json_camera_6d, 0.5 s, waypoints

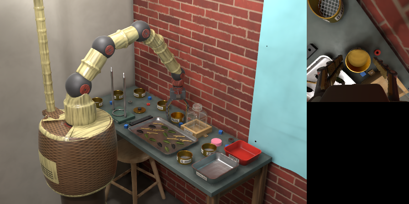R 147 83 2621, 1 89 45, 100 -2 2, 102. Base. Camera 2046, 0 -89 -45
{"arm": {"position": [0.147, 0.083, 2.621], "rotation": [-0.029, -0.453, 0.891, 1.000, -0.021, 0.022], "gripper": 0.102}, "base": [0.000, 0.000, 0.000]}

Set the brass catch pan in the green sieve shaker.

{"arm": {"position": [0.147, 0.083, 2.622], "rotation": [-0.029, -0.452, 0.891, 1.000, -0.021, 0.022], "gripper": 0.068}, "base": [0.000, 0.000, 0.000]}
